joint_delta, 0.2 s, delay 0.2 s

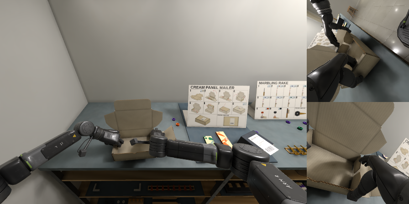R joints 60 19 -86 100 15 -82 89, 492 2 74, 16 6 -99, 99 -8 15, 96, tips 15 -11 122, 21 110 121, 4 110 122, -12 109 121, -28 105 102. L joints 48 49 -61 85 -86 53 100, 505 221 44, 34 0 -94, 4 100 2, 14, tips 16 -31 124, 23 -61 125, 6 -59 124, -10 -42 53, -23 -41 51. Torso joints 381. Base. Head 0 35. Camera 82 2 650, 82 0 -58, 0 -100 0

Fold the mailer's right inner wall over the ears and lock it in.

R499501500500499501500500t500492498i500502500m500503500r500504498l499506496 L549515506571478530606511t499504500i501494500m500492501r500502508l502502506
